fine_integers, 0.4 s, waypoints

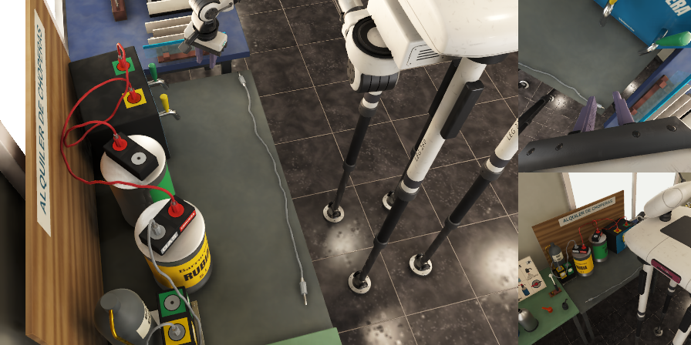R 601 -316 227, 5 -10 -99, 79 -61 11, 30. Base. Camera 708 740 1305, -13 -51 -85, -97 24 0
60051,-31564,22701,27171,13267,30,3050,0,0,0

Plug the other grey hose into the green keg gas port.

52108,-31825,15316,21314,17538,-4168,3050,-1,-2,0
